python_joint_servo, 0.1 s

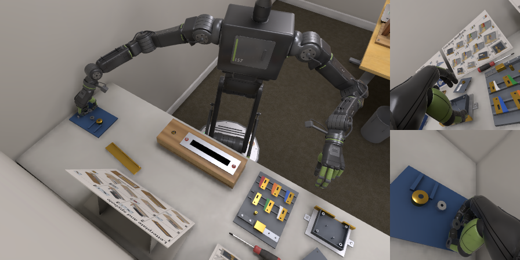R joints -13 65 21 59 72 -47 -10, 347 -734 5, -1 0 -100, 88 -48 -1, 8, tips 18 30 107, 18 62 108, 6 43 74, -10 40 66, -22 39 60. L joints 2 59 -4 120 29 -44 33, 513 338 157, 50 -3 -87, -86 8 -50, 60, tips 15 -9 124, 23 -85 126, 6 -85 125, -10 -40 66, -22 -39 59. Torso joints 468. Base. Camera 984 -46 1007, -55 -11 -83, -24 97 3
right.servo_j([-0.232, 1.132, 0.362, 1.037, 1.250, -0.813, -0.180])
right.gripper.move(0.008)
right.move_thumb(0.018, 0.030, 0.107)
right.move_index(0.018, 0.062, 0.108)
right.move_middle(0.006, 0.043, 0.074)
right.move_ring(-0.010, 0.040, 0.066)
right.move_little(-0.022, 0.039, 0.060)
left.servo_j([0.038, 1.022, -0.068, 2.100, 0.512, -0.764, 0.583])
left.gripper.move(0.060)
left.move_thumb(0.015, -0.009, 0.124)
left.move_index(0.023, -0.085, 0.126)
left.move_middle(0.006, -0.085, 0.125)
left.move_ring(-0.010, -0.040, 0.066)
left.move_little(-0.022, -0.039, 0.059)
torso.move(0.468)
base.move(0.000, 0.000, 0.000)

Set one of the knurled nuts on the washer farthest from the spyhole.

right.servo_j([-0.232, 1.130, 0.359, 1.035, 1.249, -0.813, -0.182])
right.gripper.move(0.005)
right.move_thumb(0.018, 0.032, 0.104)
right.move_index(0.019, 0.060, 0.106)
right.move_middle(0.006, 0.043, 0.072)
right.move_ring(-0.010, 0.040, 0.064)
right.move_little(-0.021, 0.039, 0.058)
left.move_thumb(0.015, -0.010, 0.124)
left.move_ring(-0.010, -0.040, 0.065)
left.move_little(-0.021, -0.039, 0.059)
